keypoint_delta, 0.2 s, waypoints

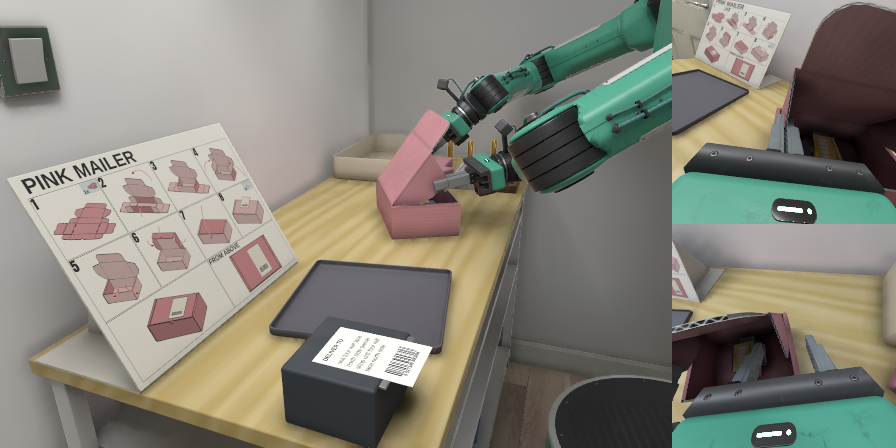R 195 271 1234, -77 63 -3, -2 3 100, 62. L 202 293 1030, -98 20 -8, -9 -4 100, 2. Base. Camera 407, -1 34 94, 100 4 0

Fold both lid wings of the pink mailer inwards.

R505463540519517493499503491 L499501500501501496501500504 B500499500
